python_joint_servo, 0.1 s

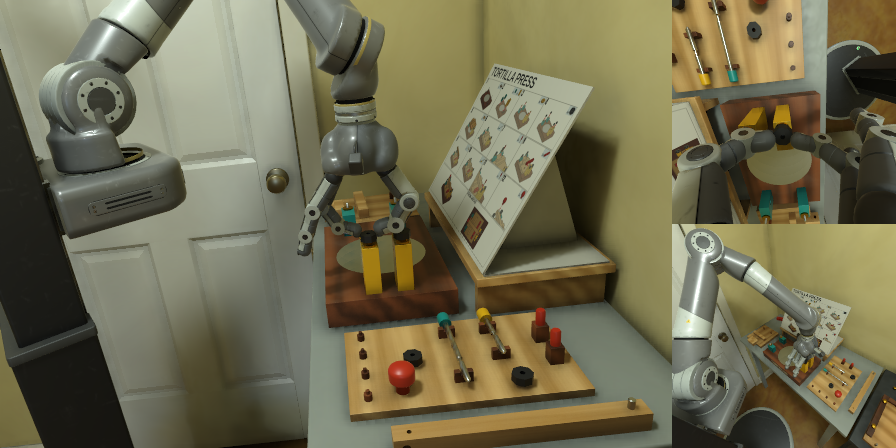R joints -7 45 -68 124 40 61 111, 345 -327 149, 0 0 -100, -73 69 0, 17, tips 0 -23 158, 30 95 176, 0 18 160, -30 99 175. Torso joints 860. Base. Camera -100 -926 461, 51 78 -36, 81 -58 -11
arm.servo_j([-0.120, 0.782, -1.188, 2.166, 0.692, 1.065, 1.939])
arm.gripper.move(0.017)
arm.move_thumb(0.000, -0.023, 0.158)
arm.move_index(0.030, 0.095, 0.176)
arm.move_middle(0.000, 0.018, 0.160)
arm.move_ring(-0.030, 0.099, 0.175)
torso.move(0.860)
base.move(0.000, 0.000, 0.000)

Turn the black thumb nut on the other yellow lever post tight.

arm.servo_j([-0.115, 0.781, -1.184, 2.165, 0.692, 1.062, 1.931])
arm.gripper.move(0.003)
arm.move_thumb(0.000, -0.021, 0.157)
arm.move_middle(0.000, 0.016, 0.159)
arm.move_ring(-0.030, 0.098, 0.174)
